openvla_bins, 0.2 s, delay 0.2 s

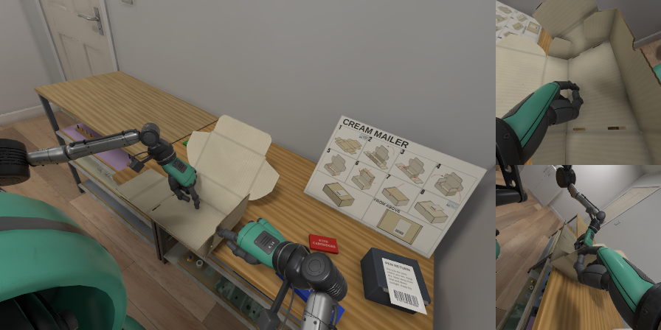R -11 195 543, -23 44 87, -70 -70 17, 0, tips 33 78 94, 28 109 121, 6 40 64, -10 37 59, -22 37 55. L -215 102 753, -24 74 63, -95 -31 0, 0, tips 32 -78 95, 29 -110 121, 6 -40 64, -10 -37 58, -22 -38 55. Base. Camera 1354, 14 -77 -62

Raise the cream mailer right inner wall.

152 152 131 126 122 127 0 128 128 128 128 128 128 128 128 128 128 128 128 128 128 128 128 128 128 128 128 128 0 128 128 128 128 128 128 128 128 128 128 128 128 128 128 128 128 128 128
